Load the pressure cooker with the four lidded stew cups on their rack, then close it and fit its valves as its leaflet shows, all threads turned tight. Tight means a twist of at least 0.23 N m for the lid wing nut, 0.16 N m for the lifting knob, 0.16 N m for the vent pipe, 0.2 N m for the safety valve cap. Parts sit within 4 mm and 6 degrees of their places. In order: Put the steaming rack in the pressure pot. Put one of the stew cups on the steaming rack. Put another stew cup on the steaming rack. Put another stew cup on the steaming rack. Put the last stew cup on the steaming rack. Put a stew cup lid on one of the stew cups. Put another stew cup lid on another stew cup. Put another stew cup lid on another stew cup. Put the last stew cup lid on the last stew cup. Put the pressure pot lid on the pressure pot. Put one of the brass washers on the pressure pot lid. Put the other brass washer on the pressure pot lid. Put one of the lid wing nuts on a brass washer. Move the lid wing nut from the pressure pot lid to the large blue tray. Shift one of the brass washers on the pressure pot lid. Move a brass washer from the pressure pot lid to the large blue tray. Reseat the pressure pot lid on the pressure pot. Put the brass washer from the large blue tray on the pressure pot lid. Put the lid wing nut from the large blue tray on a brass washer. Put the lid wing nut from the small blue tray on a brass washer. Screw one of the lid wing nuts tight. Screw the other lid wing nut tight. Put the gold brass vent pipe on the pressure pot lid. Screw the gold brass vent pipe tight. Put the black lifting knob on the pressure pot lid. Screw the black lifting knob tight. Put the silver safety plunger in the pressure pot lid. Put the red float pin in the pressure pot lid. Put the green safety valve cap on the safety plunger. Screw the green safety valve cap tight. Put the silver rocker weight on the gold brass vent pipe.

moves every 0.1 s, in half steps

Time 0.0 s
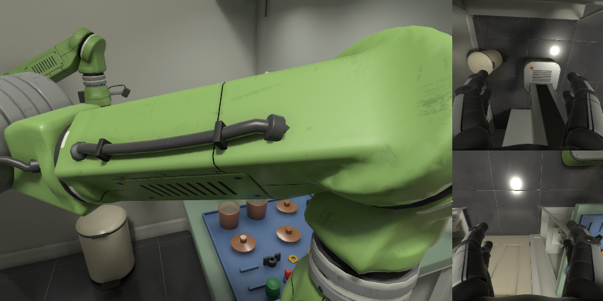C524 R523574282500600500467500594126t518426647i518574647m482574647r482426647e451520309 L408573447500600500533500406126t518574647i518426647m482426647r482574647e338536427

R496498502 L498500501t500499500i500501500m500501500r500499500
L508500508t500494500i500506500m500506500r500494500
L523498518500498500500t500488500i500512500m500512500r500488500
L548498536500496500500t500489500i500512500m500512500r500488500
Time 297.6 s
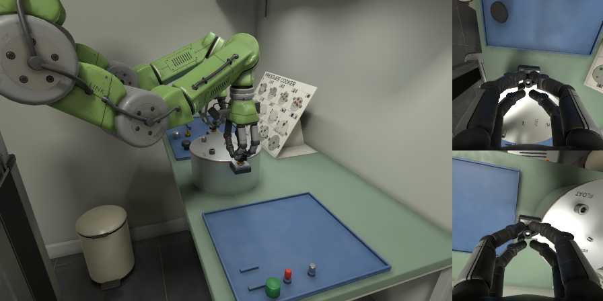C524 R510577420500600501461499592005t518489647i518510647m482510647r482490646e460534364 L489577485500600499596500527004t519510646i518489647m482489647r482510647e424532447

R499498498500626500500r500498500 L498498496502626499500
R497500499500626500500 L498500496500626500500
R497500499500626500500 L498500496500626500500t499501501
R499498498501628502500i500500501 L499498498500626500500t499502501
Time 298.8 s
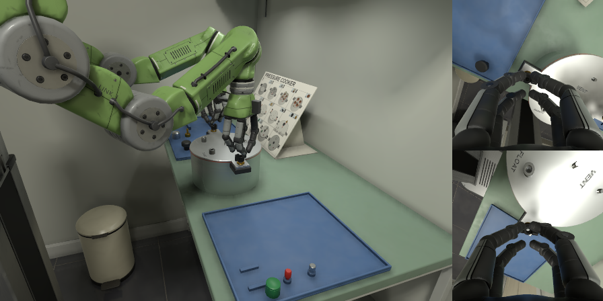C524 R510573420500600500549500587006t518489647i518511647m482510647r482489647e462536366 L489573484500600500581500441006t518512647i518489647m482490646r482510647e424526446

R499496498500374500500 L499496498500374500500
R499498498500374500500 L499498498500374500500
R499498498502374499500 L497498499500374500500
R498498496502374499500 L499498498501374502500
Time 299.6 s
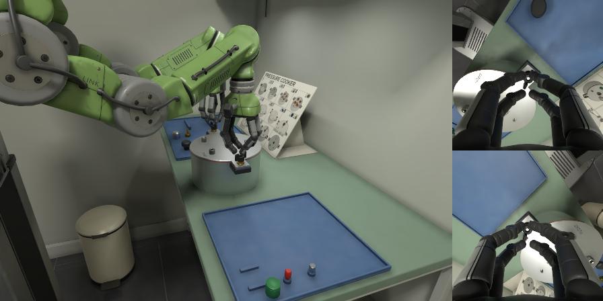C524 R510573420500600500404500529006t518489647i518511647m482510647r482489647e460529364 L489572485500600500541500591005t519511646i518489647m482490646r482510647e425533447

R499502498500374500500 L499502498501372502500
R499514498502374499500 L498516496501374502500e500508500
R497528499500382500500 L499528498500382500500e500518500
R499522498500424500500 L499522498500424500500
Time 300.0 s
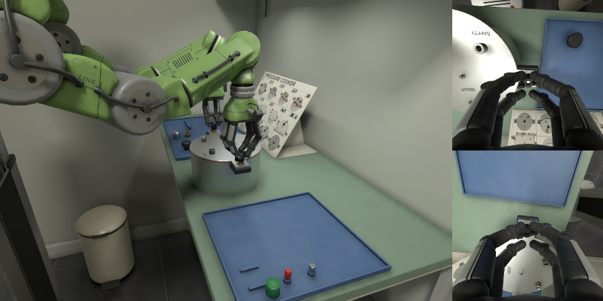C524 R510577420499600500415499448006t518489647i518511647m482510647r482489647e460528364 L489576485500600500459500591005t519511646i518489647m482490646r482510647e425535447

R499508498502468499500 L499508498500468500500
R499498498502494499500
hold
hold
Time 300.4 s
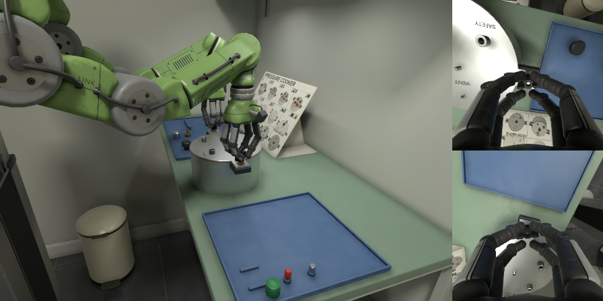C524 R510577420500600500418500443006t518489647i518511647m482510647r482489647e460528363 L489577484500600500453500588005t519511646i518489647m482490646r482510647e425536447

hold
R497500499500550500500 L497498499500550500500
R499500498500600500500 L497498499500600500500
R499498498500626500500 L499498498499624498500
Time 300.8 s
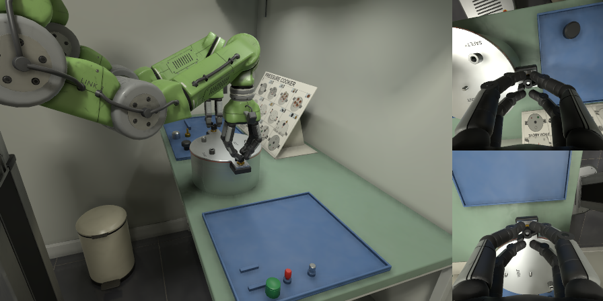C524 R510577420500600501401500483005t518489647i518511647m482510647r482490647e460530364 L489577485500600500496500600005t519511646i518489647m482490646r482510647e425535447

R499498498500626500500 L499500498499626498500
R497498499500626500500 L497498499500626500500m500499501
R498500496500628500500 L497498497502628499500
R498500496501626502500 L499498498502626499500m500499501
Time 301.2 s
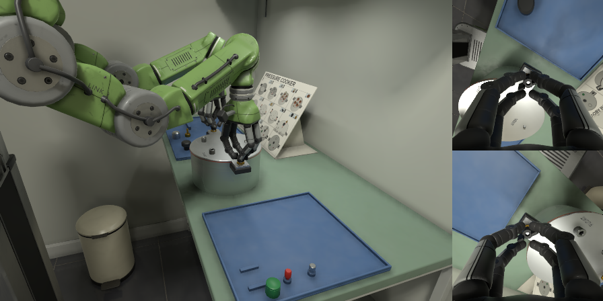C524 R510577420500600500425500566005t518489647i518510647m482510647r482490647e460534364 L489577485500600500575500566005t519510646i518489647m482490647r482510647e424532446

R499500498501626502500 L499500498500626500500
R499500498499626503500 L499500498500626500500m500499500
R497498499498628501500 L498500496499628498500t499501501
R498498496500628500500r500499500 L498498496499628498500
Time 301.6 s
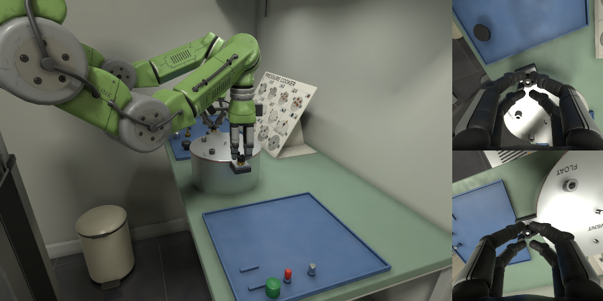C524 R510577420500600500505500600005t518489647i518510647m482510647r482490647e461537365 L489577485500600500598500483004t519510646i518489647m482489647r482510647e423529446

R498500496500626500500 L498498496500626500500
R498500496500626500500 L498498496500626500500
R499498498500626500500 L498500496500626500500m500501500
R499498498500626500500e503504503 L498500496500626500500t500502501
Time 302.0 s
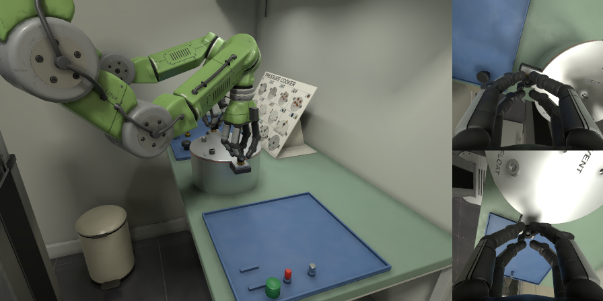C524 R510577420500600500581500559005t518489647i518510647m482510647r482490646e462540366 L489577485500600500548500412004t518509646i518489647m482489647r482510647e423525446

R498496496500610500500i500500499 L498498496500610500500
R498490496500528500500r500499500 L499488498500528500500
R499482498502436499500 L497480499500436500500
R497478499502384499500 L497476499502384499500
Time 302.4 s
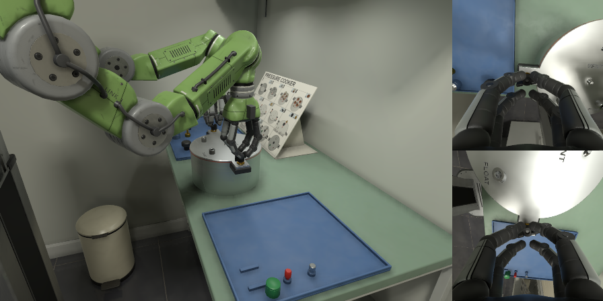C524 R510575420500600501582500557005t518489647i518510646m482510647r482489646e462539366 L489575485500600500547500412006t518511647i518489647m482490647r482510647e423523446

R497480497500374500500i500500501r500501500 L499480498502374499500t500500499
R498488496500374500500 L499488498500374500500t500499499
R499494498500374500500 L499494498500374500500
R500498500500374500500 L499498498500374500500
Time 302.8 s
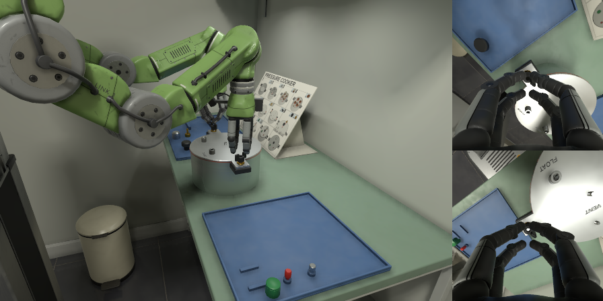C524 R510573420500600500507500600005t518489647i518510647m482510647r482490646e461535365 L489572485500600500598500481005t518511646i518489647m482490647r482510647e423526446

R499498498500372500500 L499498498500374500500
R499500498500372500500 L497500499500372500500
R497500499502374499500 L499498498500372500500
R497498499502374499500 L499498498501374502500
